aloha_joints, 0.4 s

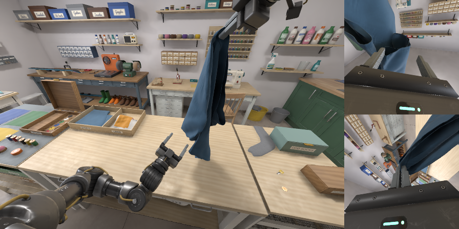R joints 143 17 -100 78 -57 19 63, 613 -38 1576, 66 47 -58, -64 -4 -76, 3. L joints 38 29 -93 121 70 -25 -9, 539 81 1124, 92 -36 17, 28 89 36, 87. Torso joints 857. Base. Camera 136 20 1570, 80 19 -57, 23 -97 0
[0.670, 0.510, -1.619, 2.104, 1.220, -0.435, -0.159, 0.79, 2.502, 0.305, -1.737, 1.363, -1.002, 0.330, 1.108, 0.03, 0.857, 0.000, 0.000, 0.000]

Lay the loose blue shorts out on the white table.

[0.702, 0.474, -1.592, 2.020, 1.168, -0.458, -0.091, 0.81, 2.504, 0.307, -1.736, 1.365, -1.002, 0.329, 1.108, 0.00, 0.857, 0.000, 0.000, 0.000]
